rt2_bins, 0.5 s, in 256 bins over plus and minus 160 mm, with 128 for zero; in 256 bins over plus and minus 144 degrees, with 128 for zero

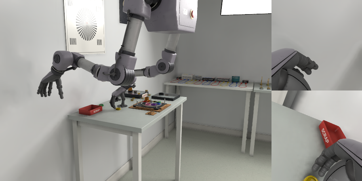R 469 -178 26, 0 0 -100, 51 86 0, 41, tips 15 19 125, 23 75 125, 5 75 126, -11 40 66, -27 38 60. L 511 317 190, 0 0 -100, -100 0 0, 96, tips 15 12 123, 26 -105 124, 5 -106 125, -16 -106 122, -40 -102 103. Base. Camera -474 1054 434, 53 -83 -19, -84 -54 0

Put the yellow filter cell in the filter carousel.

0 128 128 122 128 128 128 146 128 128 128 128 128 128 128 128 128 128 128 128 128 128 128 128 128 128 128 128 128 0 128 128 128 128 128 128 128 128 128 128 128 128 128 128 128 128 128 128
